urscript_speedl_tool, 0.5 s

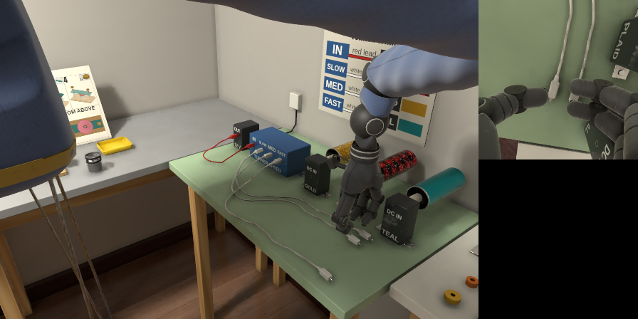R 259 545 729, -1 100 0, 73 0 68, 24, tips 0 -24 158, 15 22 160, -15 22 160. Base. Camera 586, -1 45 89, 100 2 0

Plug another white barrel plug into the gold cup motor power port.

speedl(in_tool([0.001, -0.008, 0.023, -0.01, 0.00, 0.10]), a=5)
rq_move(216)
set_thumb([0.000, 0.000, 0.000])
set_index([0.000, 0.000, 0.000])
set_middle([0.000, 0.000, 0.000])
set_base([0.000, 0.000, 0.000])
